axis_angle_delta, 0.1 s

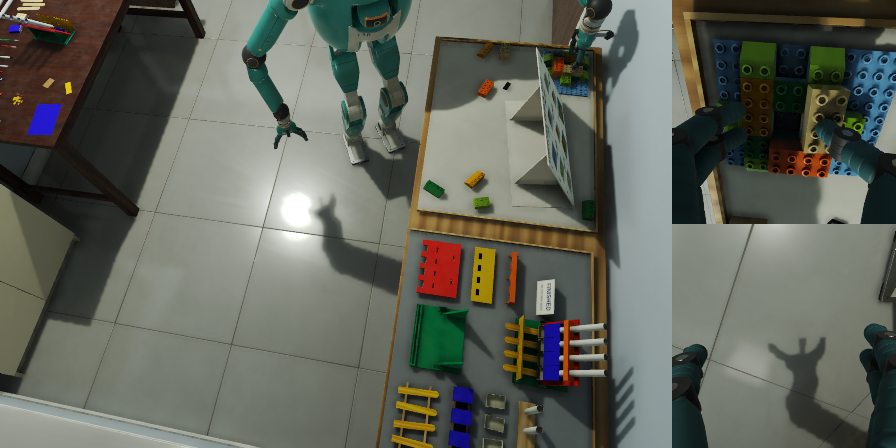R 71 -419 339, 0 0 -100, 1 100 0, 126, tips 0 -75 146, 12 74 147, -12 74 147. L 470 622 848, -4 4 -100, 87 -49 -5, 58, tips 0 35 143, 12 -40 147, -12 -39 146. Base. Camera 1446 -428 2304, -41 4 -91, 31 95 -10

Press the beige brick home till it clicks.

right position: 0.1 0.0 0.1; rotation: -0.95 0.29 -0.09 0.1; index: 0.0 0.0 0.0; middle: 0.0 0.0 0.0
left position: -0.5 0.3 -1.6; rotation: 0.40 0.92 0.03 2.6; gripper: 6.8; thumb: 0.0 1.1 0.3; middle: 0.0 -0.1 0.0
base: 0.0 0.0 0.0
